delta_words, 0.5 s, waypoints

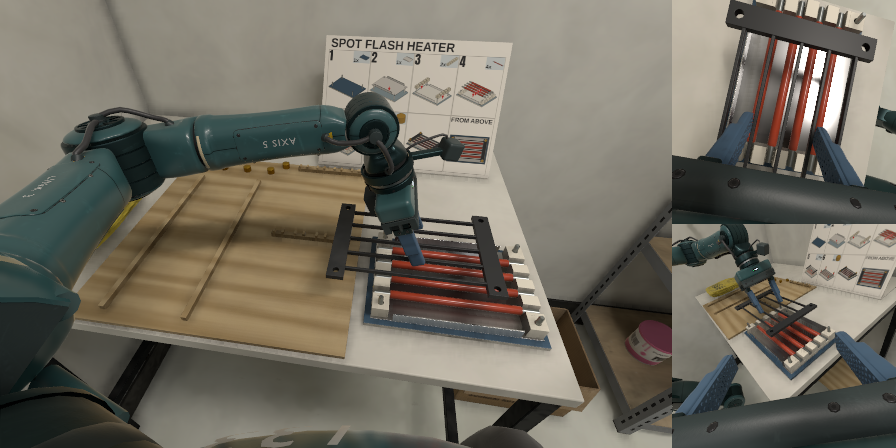R 395 276 179, -70 31 65, 68 0 73, 110. L 126 375 366, 41 91 -6, -15 1 -99, 67. Base. Camera 471, 0 68 73, 100 0 0

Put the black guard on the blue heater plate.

R right 0 L right 68 down 17 near 22 tipnear 1 close 10
